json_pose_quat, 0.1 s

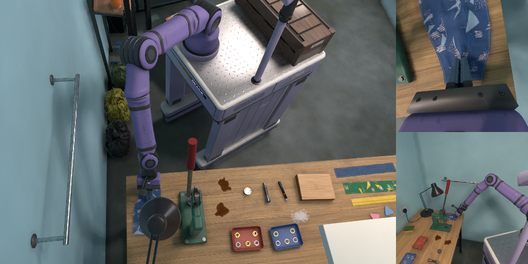R 802 435 829, 29 50 -81, 86 -51 0, 2. Camera 914 768 2144, -31 -33 -89, -84 54 10
{"arm": {"position": [0.802, 0.435, 0.829], "rotation": [0.152, -0.827, -0.472, -0.265], "gripper": 0.002}}

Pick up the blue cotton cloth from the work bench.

{"arm": {"position": [0.802, 0.435, 0.859], "rotation": [0.151, -0.828, -0.471, -0.264], "gripper": 0.005}}
